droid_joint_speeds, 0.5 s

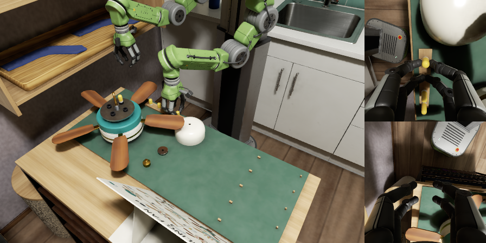R joints -6 -22 78 62 105 165 -5, 462 -156 138, 0 0 -100, -45 89 0, 31, tips 18 -24 146, 18 23 146, -18 23 146, -18 -23 146. L joints -5 -21 52 80 123 145 -34, 435 166 41, 0 0 -100, 95 31 0, 11, tips 18 14 146, 18 -13 146, -18 -5 146, -18 6 145. Torso joints 752. Base. Camera 888 878 786, -41 -59 -69, -81 59 -3

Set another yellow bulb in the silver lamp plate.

[0.00, 0.00, 0.00, 0.00, 0.00, 0.00, 0.00, 0.75, 0.000, 0.000, 0.000, 0.000, 0.000, 0.000, 0.000, 0.000, 0.000, 0.000, 0.000, 0.000, 0.00, -0.04, 0.10, -0.03, -0.07, 0.09, -0.07, 1.00, 0.000, -0.005, -0.001, 0.000, 0.006, -0.003, 0.000, 0.007, -0.004, 0.000, -0.007, -0.004, 0.000, 0.000, 0.000, 0.000]
